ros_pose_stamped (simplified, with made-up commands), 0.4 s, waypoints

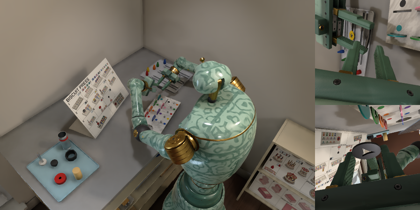R 514 -205 118, 10 90 -42, -99 11 0, 45. L 519 -159 143, -8 -80 -59, 7 59 -81, 25. Base. Camera -201 756 1215, 42 -54 -73, -78 -63 2
right_pose: {position: {x: 0.5138, y: -0.2049, z: 0.1183}, orientation: {x: -0.562, y: 0.629, z: 0.358, w: 0.401}}
right_gripper: {position: 0.0449}
left_pose: {position: {x: 0.5191, y: -0.1586, z: 0.1428}, orientation: {x: -0.049, y: -0.890, z: 0.452, w: 0.021}}
left_gripper: {position: 0.0255}
base: {forward: 0.0000, left: 0.0000, turn_left: 0.000}

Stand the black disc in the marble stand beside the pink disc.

right_pose: {position: {x: 0.5139, y: -0.2050, z: 0.1183}, orientation: {x: -0.561, y: 0.629, z: 0.358, w: 0.401}}
right_gripper: {position: 0.0411}
left_pose: {position: {x: 0.5148, y: -0.1874, z: 0.1225}, orientation: {x: -0.049, y: -0.893, z: 0.446, w: 0.020}}
base: {forward: 0.0000, left: 0.0001, turn_left: 0.000}
